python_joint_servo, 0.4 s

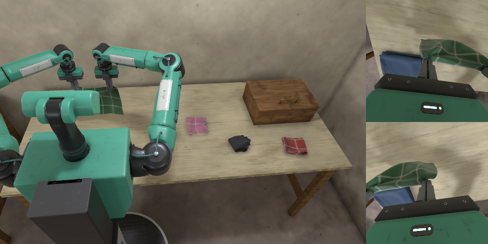R joints 110 15 -106 81 -69 83 -117, 636 -15 295, 1 0 -100, -2 -100 0, 2. L joints 105 34 -98 90 -77 90 -125, 635 161 293, 0 -1 -100, 0 -100 1, 2. Torso joints 628. Base. Camera -442 -264 1169, 67 -10 -74, -11 -99 3
right.servo_j([1.928, 0.257, -1.845, 1.409, -1.210, 1.452, -2.039])
right.gripper.move(0.002)
left.servo_j([1.836, 0.588, -1.708, 1.569, -1.352, 1.572, -2.178])
left.gripper.move(0.002)
torso.move(0.628)
base.move(0.000, 0.000, 0.000)

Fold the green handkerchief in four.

right.servo_j([1.952, 0.415, -1.853, 1.579, -1.223, 1.456, -2.038])
right.gripper.move(0.000)
left.servo_j([1.849, 0.498, -1.708, 1.624, -1.328, 1.548, -2.030])
left.gripper.move(0.005)
torso.move(0.629)
